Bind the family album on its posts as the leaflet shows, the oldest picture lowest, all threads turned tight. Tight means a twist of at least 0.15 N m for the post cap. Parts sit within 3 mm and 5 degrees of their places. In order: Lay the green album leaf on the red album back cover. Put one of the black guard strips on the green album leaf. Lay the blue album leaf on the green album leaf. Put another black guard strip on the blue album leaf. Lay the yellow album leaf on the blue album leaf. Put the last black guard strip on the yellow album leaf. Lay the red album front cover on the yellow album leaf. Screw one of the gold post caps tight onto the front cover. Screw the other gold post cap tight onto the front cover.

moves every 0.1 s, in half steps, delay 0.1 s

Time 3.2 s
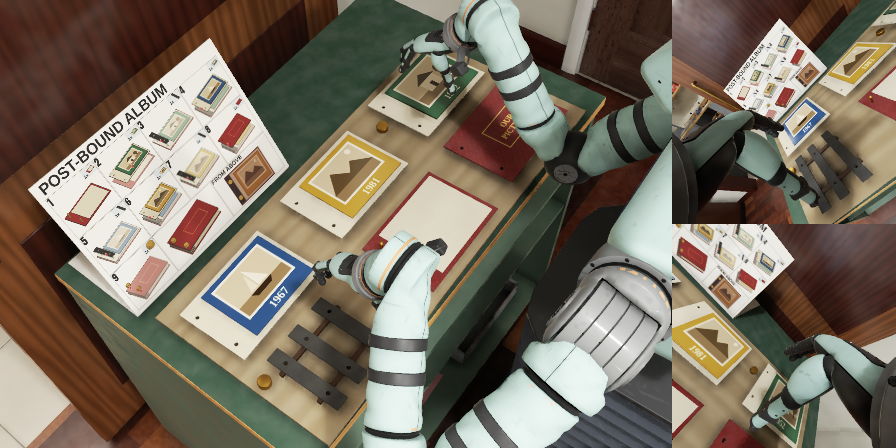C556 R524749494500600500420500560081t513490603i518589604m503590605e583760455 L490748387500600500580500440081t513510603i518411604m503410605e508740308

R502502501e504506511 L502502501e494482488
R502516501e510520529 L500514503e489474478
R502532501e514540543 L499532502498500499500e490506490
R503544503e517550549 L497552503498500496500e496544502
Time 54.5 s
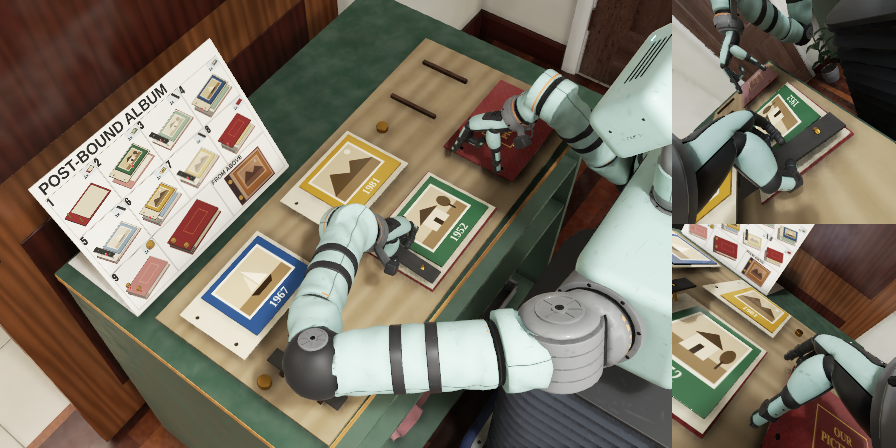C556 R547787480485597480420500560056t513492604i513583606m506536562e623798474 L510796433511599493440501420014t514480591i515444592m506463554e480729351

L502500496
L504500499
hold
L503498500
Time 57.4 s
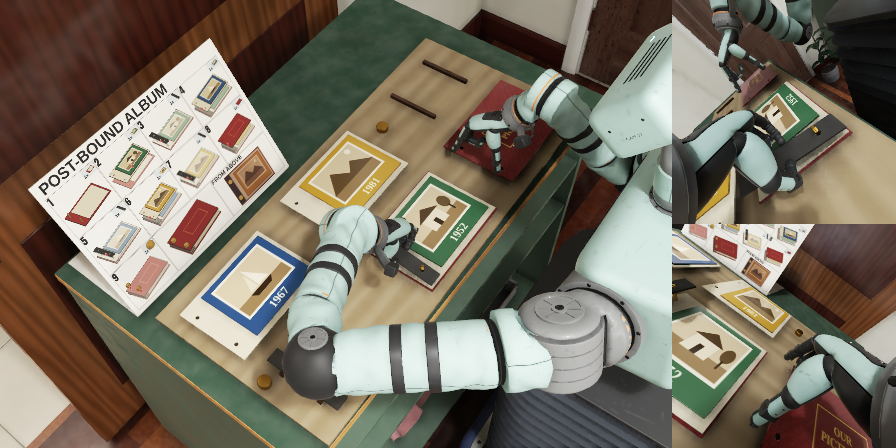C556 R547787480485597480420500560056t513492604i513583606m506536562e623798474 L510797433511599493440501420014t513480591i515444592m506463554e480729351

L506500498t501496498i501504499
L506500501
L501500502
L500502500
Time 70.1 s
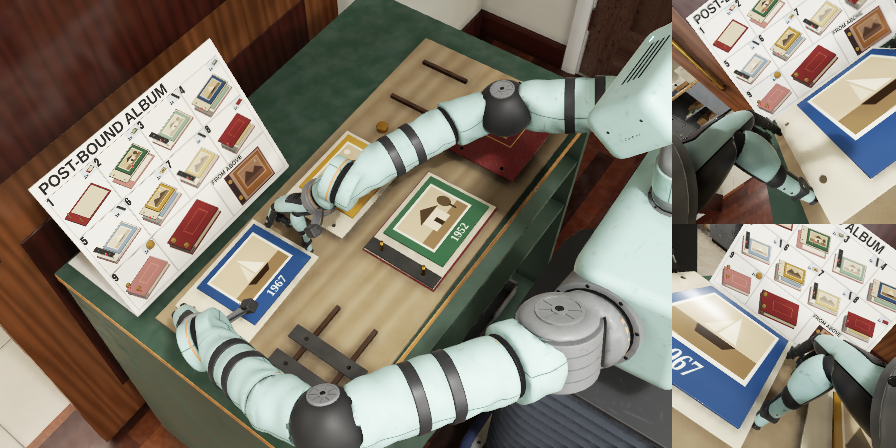C556 R459792442486597481419500559057t511492604i513586605m506536562e554738465 L426792397514597520581500441056t513509604i513417605m506463562e485717327

Rt507500500 Li503508502
Li503508502
R509494498t508500500i502505498 L513494507i503507502
R521492501t508501500 L524492512t503498501
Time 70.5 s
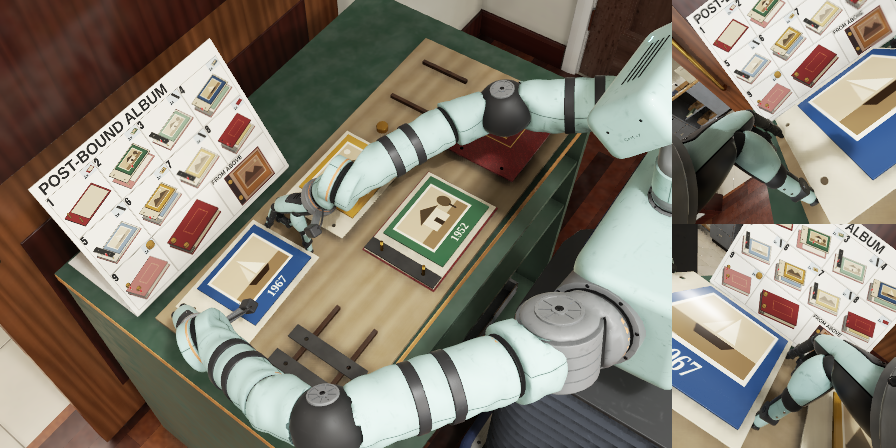C556 R459792442486597481419500559057t512491604i513586605m506536562e554738465 L426792397514597520581500441055t513510603i513421606m506463562e485717327

R537490509 L540488519500502500500t503497501
R559488517499502498500 L564486527
R577486524i502506498 L581488533i503504500e501466504
R588490528 L592490537499504498500t503497501i502503500
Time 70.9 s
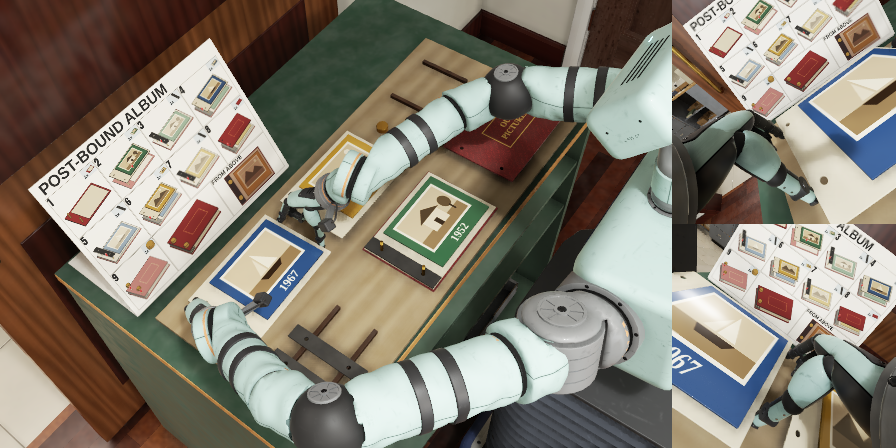C556 R467791445486597481419500559057t512491603i513586605m506536562e558738476 L434791400514597520581500441053t513509604i513423607m506463562e486713326

R593494529t507501500e547494580 L598492538i502501500
R593496529499502498500t507502500i501504498e550494575 L599496540
R593496532e554496567 L599498540t503497500
R593496532t508502500e559496563 L599496540
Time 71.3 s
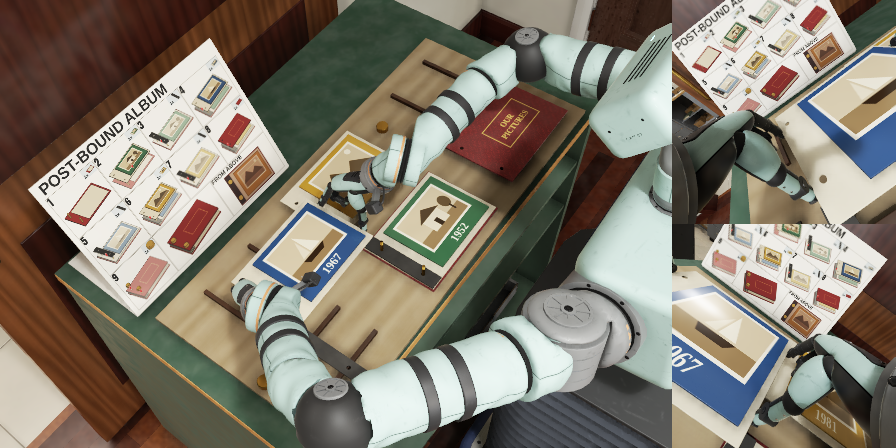C556 R487790452485597480420500560057t513493603i513588604m506536562e569737495 L453790407514597519580500440053t513508604i513422606m506463562e487710325

R596496532t508502500e563496558 L602496540
R596496532t508502500i501503498e566494552 L602496540t504498500
R595496530499502498500e568492548 L602496540t504497501
R595498530e570490544 L601498538499504498500
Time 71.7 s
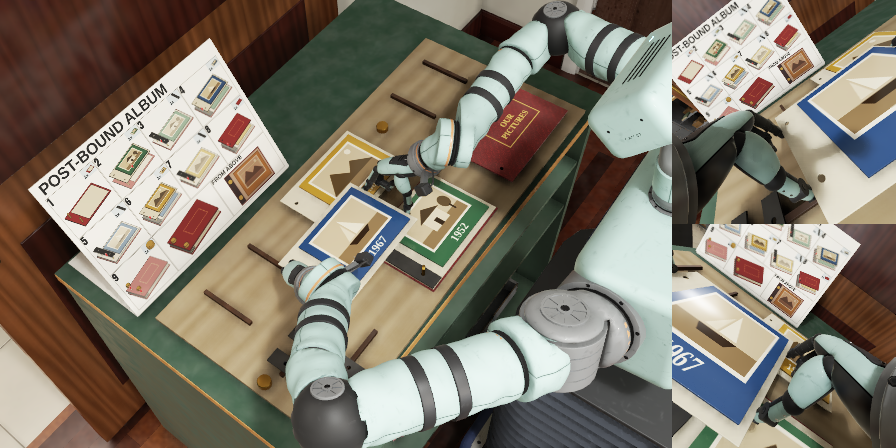C556 R507790460486597480420500560055t513495603i513588604m506536562e583735509 L473790415514597519580500440052t512507603i513422606m506463562e486712327

R593498532499502498500i501502499e575492541 L599498540t505498500i502502500
R591496533 L598498538
R585498528t507501501 L591498536
R573500522 L579500530i502503501
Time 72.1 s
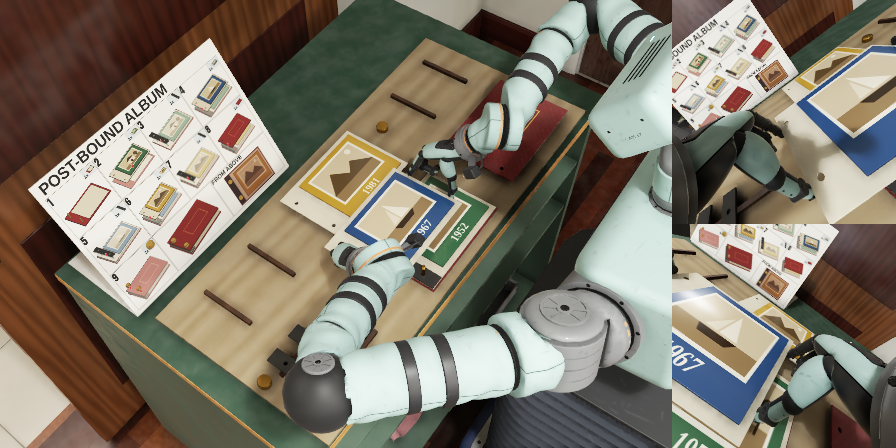C556 R527790468486597480420501560054t513495603i513587604m506536562e601734518 L493790423515597518580499440051t513506603i513421606m506463562e482716337

R556504517i502503498 L563502522i502504501
R539506511t508502500i502504498 L545506516
R524504504i502504498 L531506511t505499501i502505501
R514502502i502504498 L521504507
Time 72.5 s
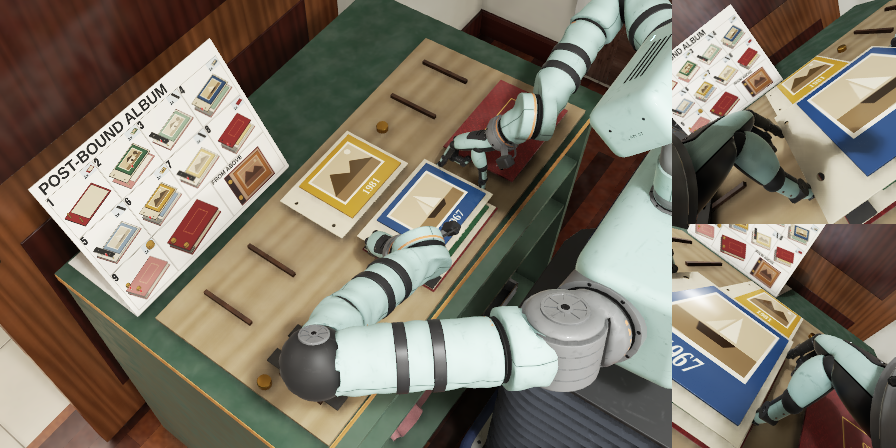C556 R540792473486597480420501560055t513494604i512587605m506536562e614733522 L506791428515597518580499439050t513505603i513421606m506463562e480721348

R507500499i502504498 L514502505t505499500
R503498498i502504498 L510498503
Ri502504498 Li502504501
Rt507500500i502504498 Lt505498500
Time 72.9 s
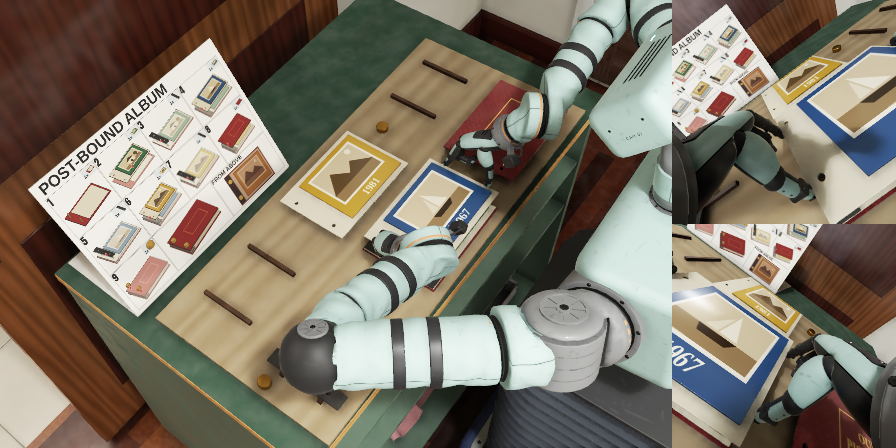C556 R543793474486597480420501560054t513495604i513588604m506536562e617733522 L508792429515597518579499439051t513506603i513422606m506463562e480722350

Ri502504498
Rt506500500i501504498
Lt506498501
R498496494i502504498 L504498502
R498502491t506501500i502504498 L503504500501500502500i502503500
R498506491501502504500i502504498 L503508498502502503500t504499500
R498506494t506501500i502504498 L503506498t503498499i502502500e501502504
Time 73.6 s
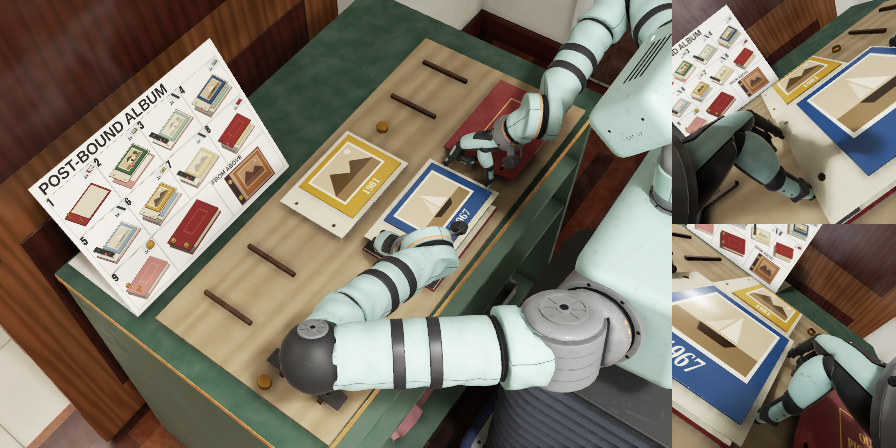C556 R543793473486597480420502560054t512495603i513589604m506536562e616734522 L508793429515597518579499439050t513506604i513423607m506463562e480723350

R498504494t506501500 L504504499e502500509
R501500494501500502500 L506502501t503498500
R502498493t505500500i502503498 L507500499t505499501
R502496496t505500500i502503498 Lt504499501
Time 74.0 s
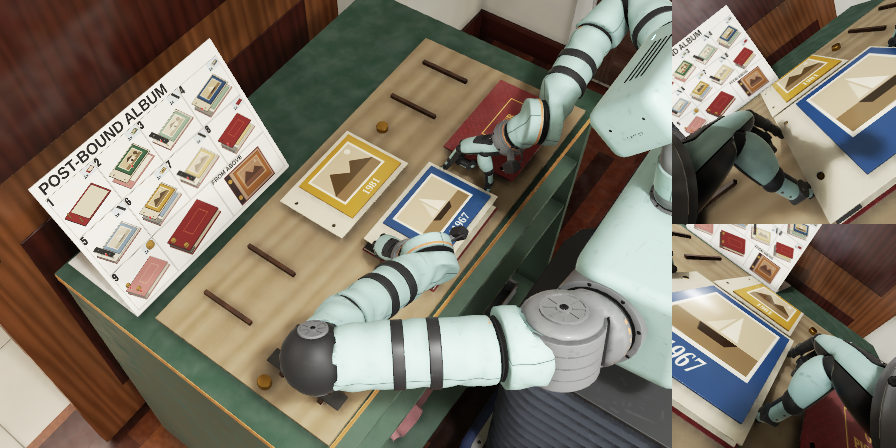C556 R543795473485597480421500561054t512496603i513589604m506536562e616735522 L508795428514597519579501439049t513505603i513422606m506463562e480723350

R500496500i502503498 L507498502i503504501
R497498500i502503498 L505498506t503499500
R496498501i502503498 L501498507
R493496498i502503498 L498498504i502504501
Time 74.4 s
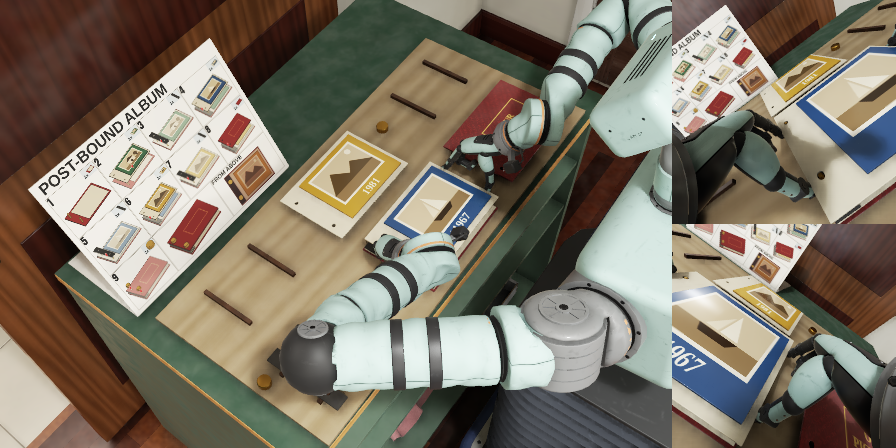C556 R543795473485597481421500561054t512496603i513589604m506536562e616736522 L508795429514597519579501439049t514505604i513423606m506463562e480724351

R494496495i502503498 L500498500t504500500
R498496491i502502498 L503498498
R501498492i502502498 L508500497
R502500493 L509502498
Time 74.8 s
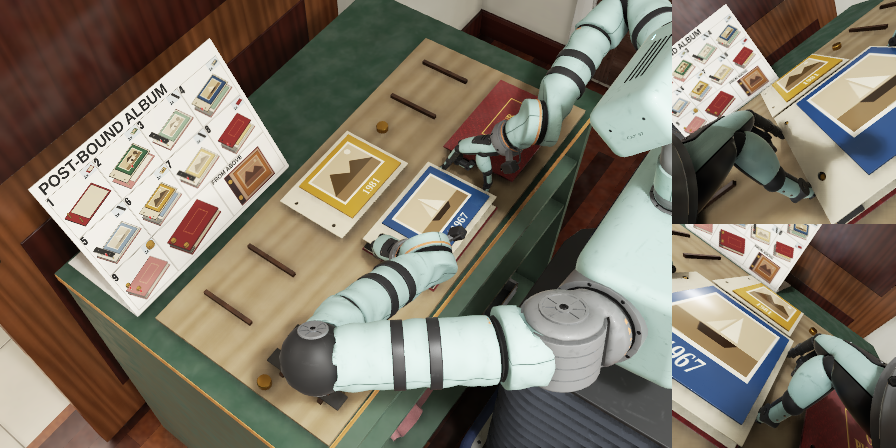C556 R542795473485597481421500561054t511496603i513589604m506536562e616736522 L507795429514597519579501439049t514505603i513423607m506463562e480724350

R502500496i502503498 L508502501
R500500497i502503498 L507500502i502503501
R500500497 L505500504
R500498497 Li502502501
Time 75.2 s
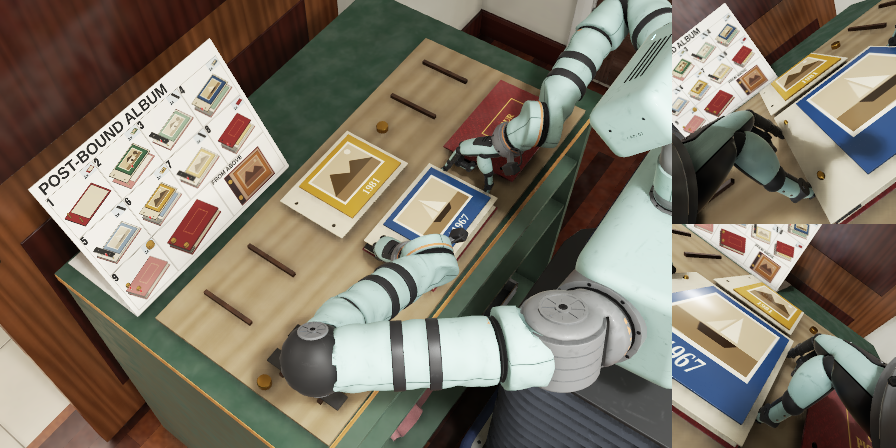C556 R542796473485597481421500561054t511496603i513588604m506536562e616737522 L508796429514597519579501439049t514505603i513423607m506463562e480725350

R498498497 L502498503
R496498495 L501498502i503501500
R498498494 L503500500
R499500496 L506502501i503500500
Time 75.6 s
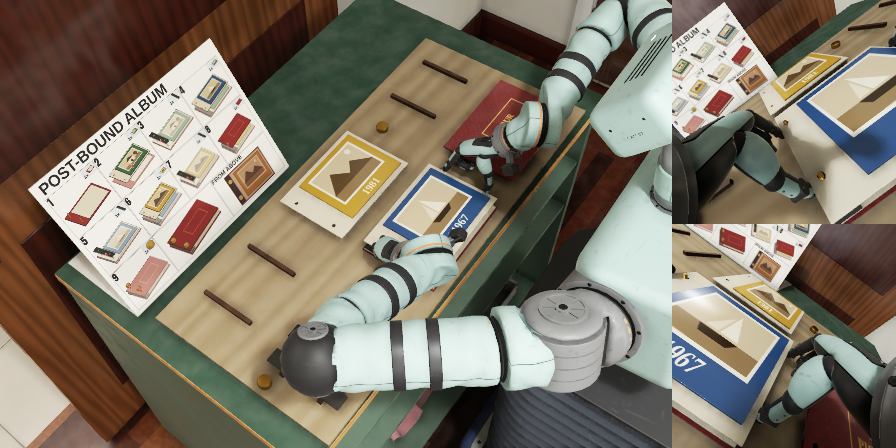C556 R542797473485597481421500561054t511496603i512588604m506536562e616737522 L508796429514597519579501439049t514505603i513423607m506463562e480725350

R501500494i503503498 L506502501i502499500
R501498494i503503498 L506500501
Li502500500
hold
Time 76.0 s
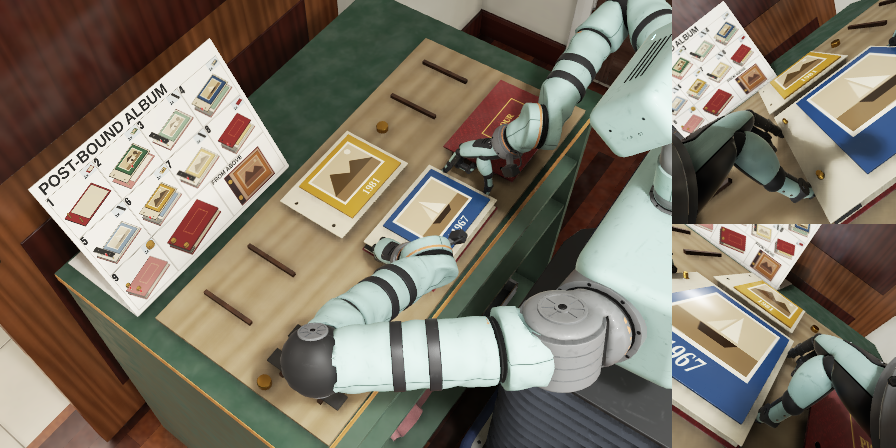C556 R542797473485597481421500561054t511496603i513588604m506536562e616738522 L508797429514597519579501439050t514505603i513421606m506463562e480726350

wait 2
R499504496 L504504502
R499510496 L504512502
R500512497e494506499 L503514500
R502510499 L503512498i502501500
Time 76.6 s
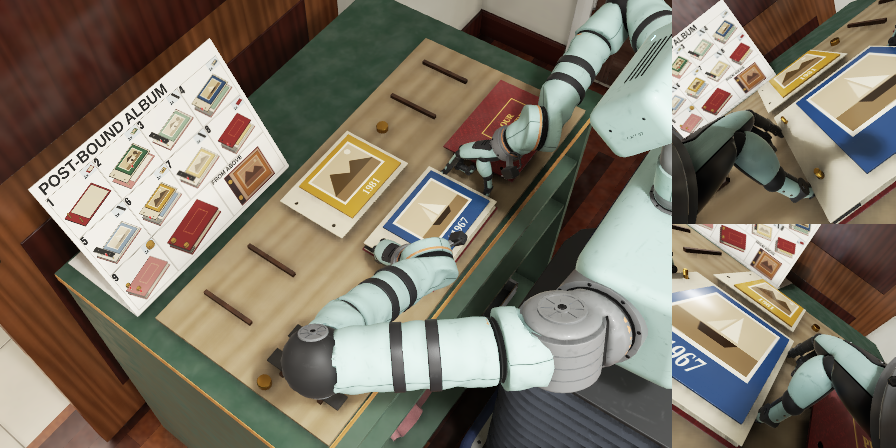C556 R542799473485597481421500561054t511496603i513589604m506536562e616739521 L508799429514597519579501439050t514505603i513421606m506463562e480727351

R502504503 L499512496500500500500
R505498506i502502498 L495508494i501503501
R506486508 L494496489t501500500
R507470509i499500500 L493474488t501500501i499502501
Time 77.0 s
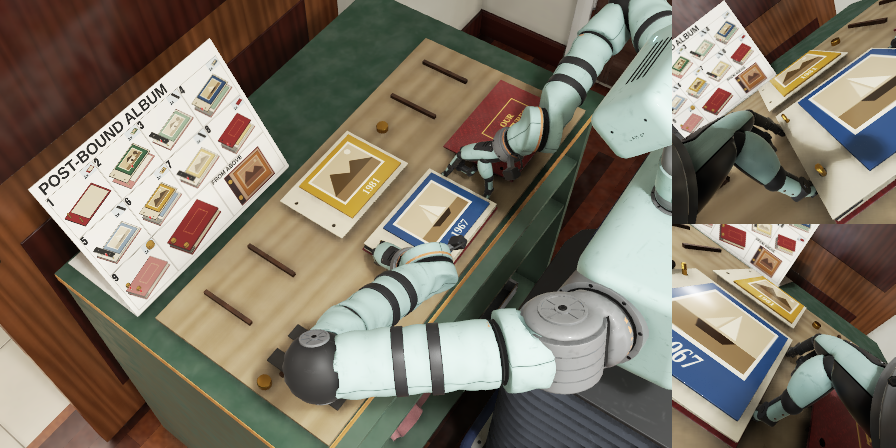C556 R543800474485597480421500561054t515496603i515588604m506536562e617738522 L507800428513597520579502439050t516505603i515421606m506463562e480728349

R514454515t498498501i498499500 L493454485499498498500t497503501i498494499
R516444518502498499500t497497501 L494444482t496503500i498492498e504450476
R516448521t497497500 L493450485500498500500i498493498e505454481
R510458520500498500500t498498500 L493462488t498501500
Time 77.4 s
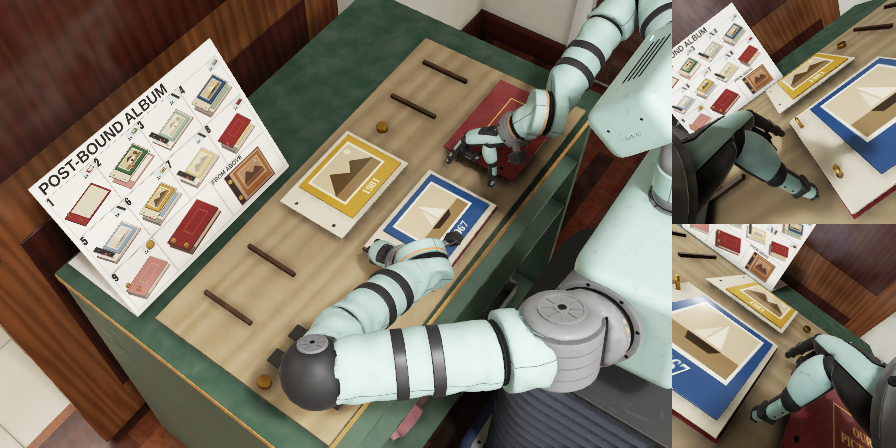C556 R545792478485597481420500560055t515494604i513587605m506536562e622731523 L505792425514597519579501439055t515507604i514417606m506463562e481721344

R506478511 L495480491
R502492503 L499492498i500498499
L500496500
hold
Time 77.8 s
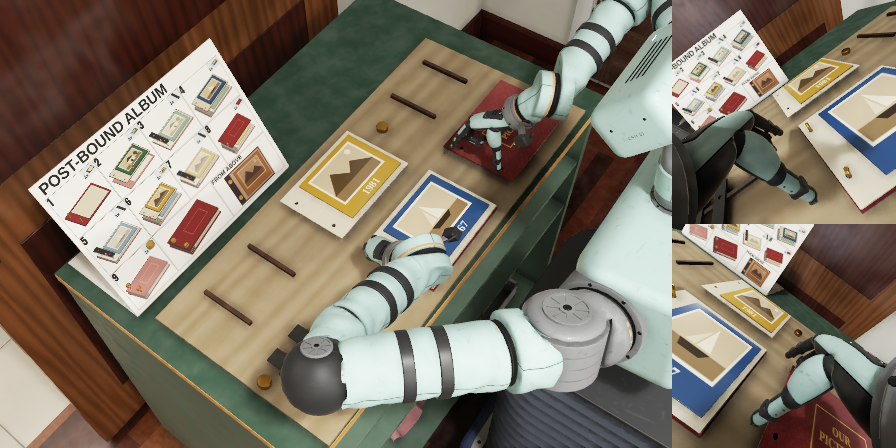C556 R547787480485597480420500560057t513492604i513587604m506536562e626726523 L504787423514597519580501440056t513508604i512415605m506463562e482716341

Li500497499
hold
hold
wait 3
R500498497 L500500497
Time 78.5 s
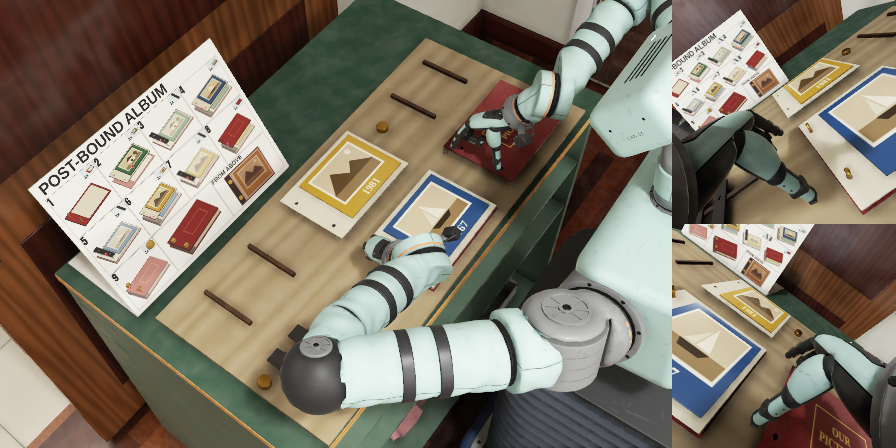C556 R547787480485597481420500560057t513492604i513587604m506536562e626726523 L504787423514597519580501440056t513508604i513416605m506463562e482716341

L499500496
hold
hold
hold
L498496494500508500500t500493501i500504500
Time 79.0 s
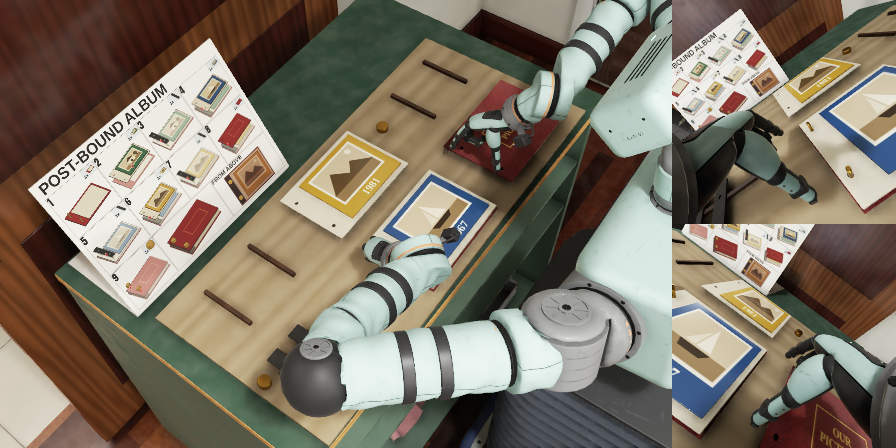C556 R547787480485597481420500560057t513492604i513587604m506536562e626726523 L504787423514597519580501440056t513508604i513416605m506463562e482716341

L492498486500518503500t500487501i500510500
L482498474499532506500t500487500
L476498466501544507500t500491500
L472498461499552508500t500491499i500506499
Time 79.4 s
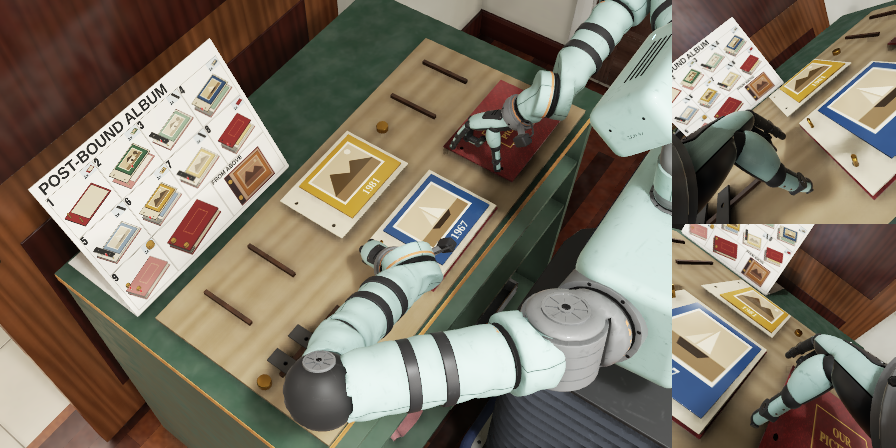C556 R547787480485597480420500560057t513492604i513587604m506536562e626726523 L502787420514598517571502429040t513497605i513426606m506463562e483715334

L470500458497556510500t500496500i500503500
L470500458499556508500t501482498i501517499m500500499
L471500462498554507500t500499500i500503500m500500501e517450492
L478498472499542506500t501490499i501511499m500501500
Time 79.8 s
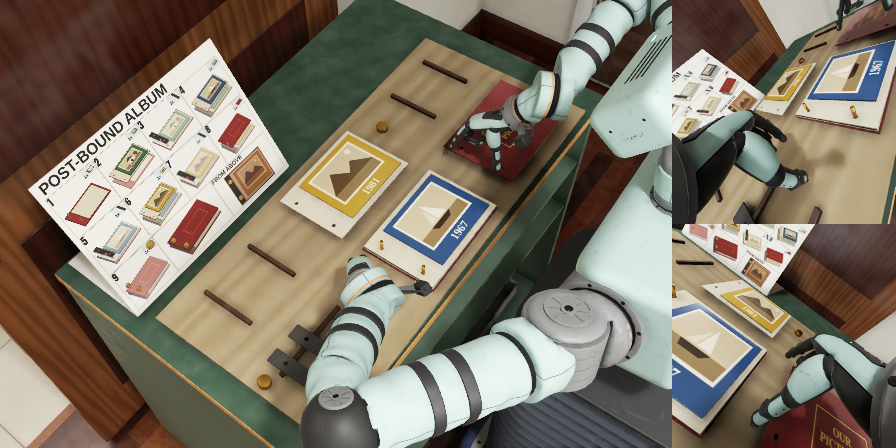C556 R547787480485597481420500560057t513492604i513587604m506536562e626726523 L495788411513599510536505407028t513488605i513432606m506463562e489708321

L485496481499528506500t500505500i500496500m500500501
L487498483499522506500e502466522
L487500483499522506500e501494502
L487500480496526505500e502528476
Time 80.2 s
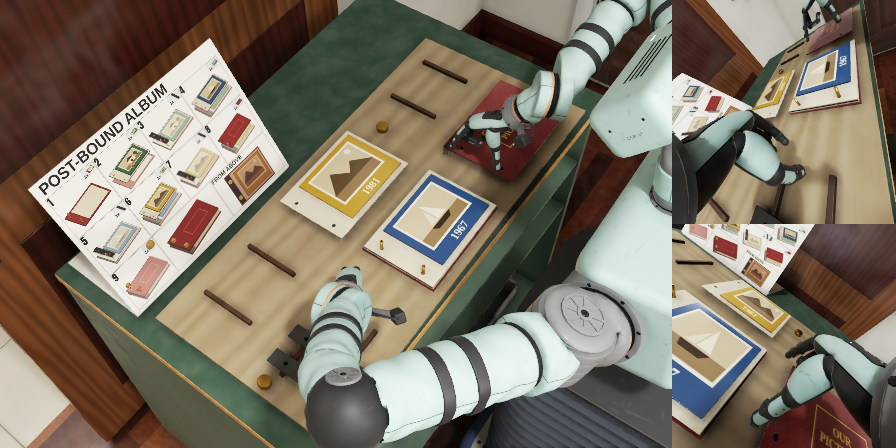C556 R547787480485597481420500560057t513492604i513587604m506536562e626726523 L491788405511599507511506401023t513485604i513436605m506463562e491699323

L482500471498540507500e505546464
L475498461499552508500e505538471
L472498461499556508500
L472498461499556508500
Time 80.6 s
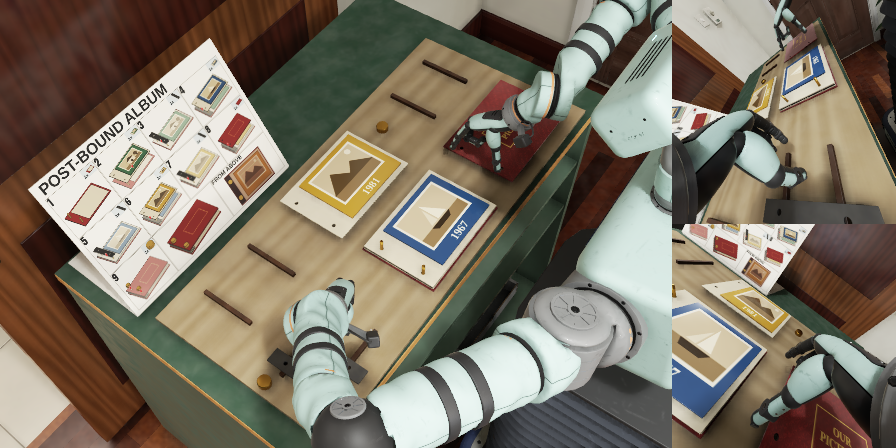C556 R547787480485597481420500560057t513492604i513587604m506536562e626726523 L486789399507600502482504402027t513488604i513434605m506463563e492706317

L475500464499552508500
L478502469501546507500
L484508477499532506500
L493512485498518504500
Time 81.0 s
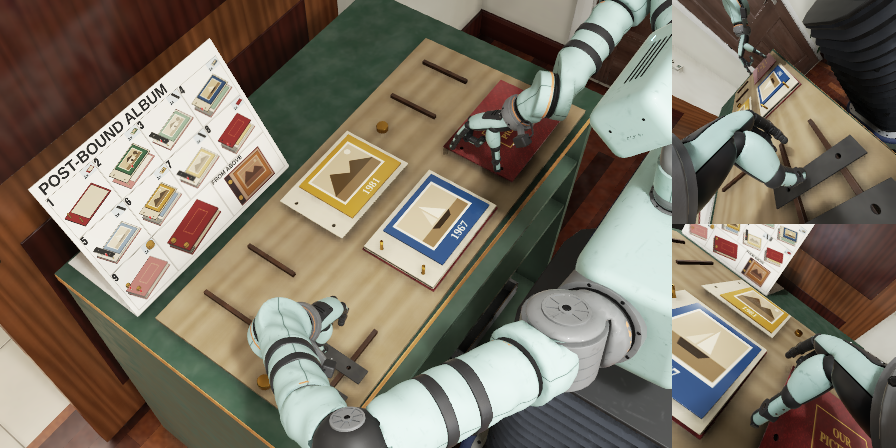C556 R547787480485597481420500560057t513492604i513587604m506536562e626726523 L479789391501600501446502416027t513488604i513434605m506463563e492709316

L498510494
L500508497498502501500
hold
hold
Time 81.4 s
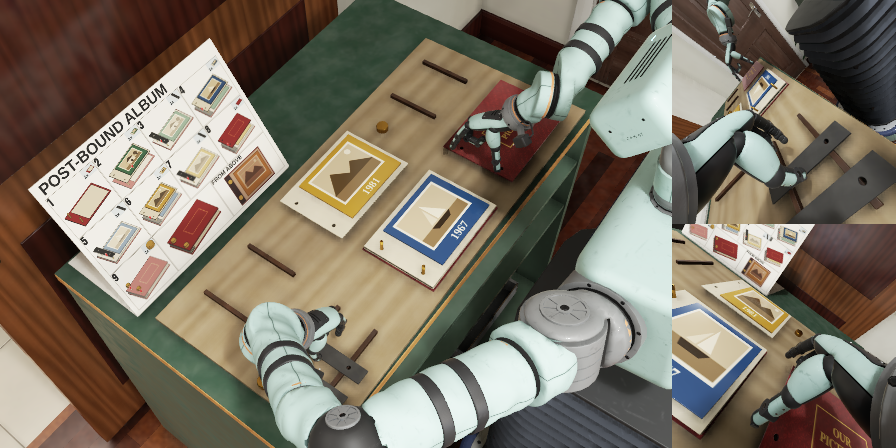C556 R547787480485597481420500560057t513492604i513587604m506536562e626726523 L478792389500600500439500421027t513488604i513434605m506463563e491710317

hold
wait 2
L500508500
L498520501
L498526501499498498500
